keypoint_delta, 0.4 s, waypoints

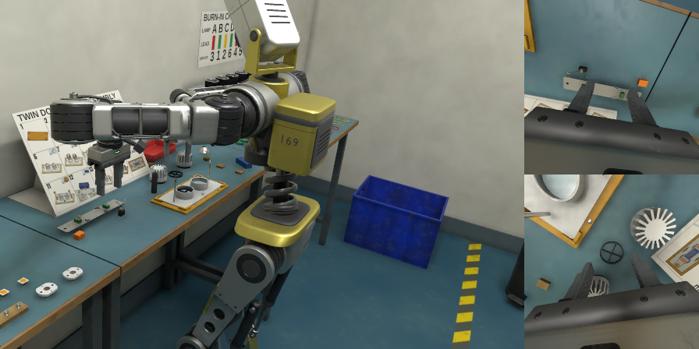R -215 646 1606, 0 100 0, -90 0 -44, 62. L -335 591 1208, -1 100 0, -43 0 -90, 54. Base. Camera 713, 5 38 92, 99 -13 0

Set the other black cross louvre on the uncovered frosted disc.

R498552505500501501500501501 L500500500 B500500500
